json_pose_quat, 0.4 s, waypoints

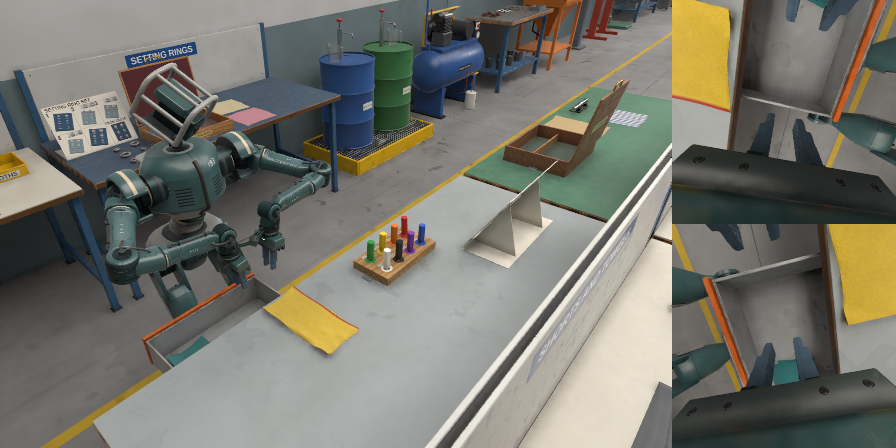R 364 -48 881, 2 13 -99, 100 2 2, 27. L 361 80 887, 3 -14 -99, -100 -2 -3, 27. Base. Camera 1450 -675 1889, -59 59 -54, 72 69 -3
{"right": {"position": [0.364, -0.048, 0.881], "rotation": [0.036, -0.699, -0.712, -0.053], "gripper": 0.027}, "left": {"position": [0.361, 0.080, 0.887], "rotation": [0.039, 0.710, -0.700, 0.060], "gripper": 0.027}, "base": [0.000, 0.000, 0.000]}

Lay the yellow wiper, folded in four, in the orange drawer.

{"right": {"position": [0.476, -0.034, 0.876], "rotation": [0.010, -0.715, -0.699, -0.002], "gripper": 0.000}, "left": {"position": [0.371, 0.070, 0.867], "rotation": [-0.113, 0.678, -0.695, 0.211], "gripper": 0.082}}
